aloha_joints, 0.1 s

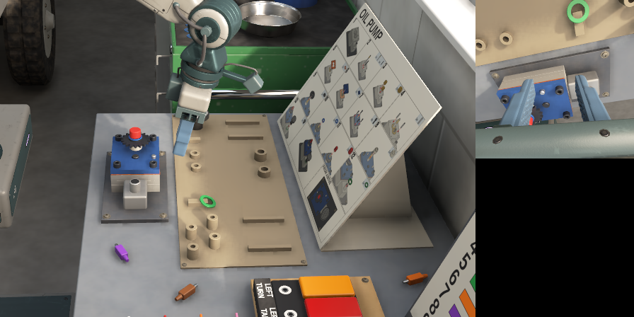R joints 29 25 5 90 -4 78 -15, 489 -213 107, -21 5 -98, -15 -99 -2, 44. Torso joints 421. Base. Camera 431 -1311 766, 12 84 -53, 99 -11 5
[0.502, 0.432, 0.082, 1.572, -0.073, 1.358, -0.256, 0.40, 0.421, 0.000, 0.000, 0.000]

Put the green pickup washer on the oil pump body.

[0.486, 0.664, 0.049, 1.301, -0.092, 1.504, -0.195, 0.40, 0.421, 0.000, 0.000, 0.000]
